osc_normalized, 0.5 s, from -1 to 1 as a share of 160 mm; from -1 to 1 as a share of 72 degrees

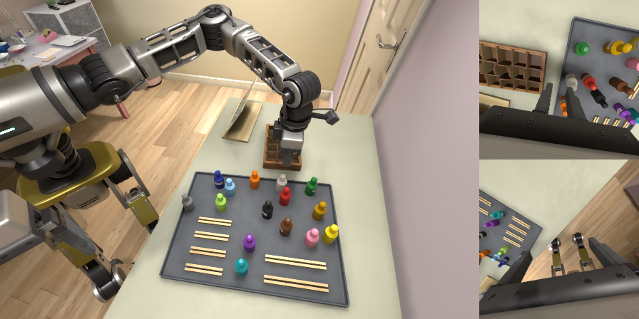R 403 15 267, 0 0 -100, 0 -100 0, 110. L 381 516 110, -1 1 -100, 65 -76 -2, 26. Base. Camera 623 184 560, -54 38 -75, 62 79 -4

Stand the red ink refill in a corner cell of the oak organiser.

[0.000, 0.000, 0.000, 0.000, 0.000, 0.000, -1.00, 0.313, -0.295, -0.032, -0.001, -0.001, -0.033, 0.53, 0.000, 0.000, 0.000]
